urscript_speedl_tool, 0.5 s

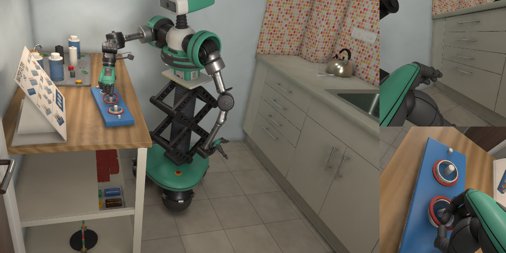R -314 630 1443, -1 97 25, 7 25 -97, 0, tips 18 37 106, 19 53 107, 6 44 64, -10 42 58, -22 41 52. L 358 1026 1686, 79 55 27, -3 48 -87, 96, tips 15 12 123, 21 -106 124, 4 -106 125, -13 -107 122, -28 -104 102. Base. Camera 1532, 6 47 88, 99 -12 0

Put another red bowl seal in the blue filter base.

speedl(in_tool([0.000, 0.000, 0.000, 0.00, 0.00, 0.00]), a=5) # right
rq_move(245) # right
set_thumb([0.000, -0.007, 0.000]) # right
set_index([-0.002, 0.012, 0.001]) # right
set_middle([0.000, 0.000, 0.000]) # right
set_ring([0.000, 0.000, 0.000]) # right
set_little([0.000, 0.000, 0.000]) # right
speedl(in_tool([0.000, 0.000, 0.000, 0.00, 0.00, 0.00]), a=5) # left
rq_move(0) # left
set_thumb([0.000, 0.000, 0.000]) # left
set_index([0.000, 0.000, 0.000]) # left
set_middle([0.000, 0.000, 0.000]) # left
set_ring([0.000, 0.000, 0.000]) # left
set_little([0.000, 0.000, 0.000]) # left
set_base([0.000, 0.000, 0.000])
